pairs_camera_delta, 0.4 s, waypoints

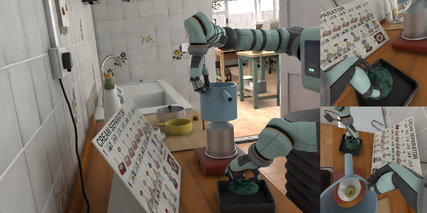R 150 -59 1074, 43 72 55, -55 69 -47, 1, tips 13 31 105, 20 44 105, 6 46 105. L 231 210 905, 23 80 55, 94 -5 -33, 18, tips 14 -18 91, 14 -59 92, 5 -38 53. Base. Camera 502, -10 -97 -23

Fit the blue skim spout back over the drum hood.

R: position x=+7 y=+83 z=+22 rotation rx=+1.2 ry=-0.3 rz=-0.8 grip=-1 thumb thumb_x=+1 thumb_y=+14 thumb_z=-5 index index_x=-1 index_y=-4 index_z=-2 middle middle_x=-1 middle_y=-7 middle_z=-3 | L: position x=+0 y=-1 z=+0 grip=-15 thumb thumb_x=+1 thumb_y=-10 thumb_z=-4 index index_x=+2 index_y=+10 index_z=-5 middle middle_x=+0 middle_y=+0 middle_z=+0 | base forward=+0 left=+0 turn_left=+0.0
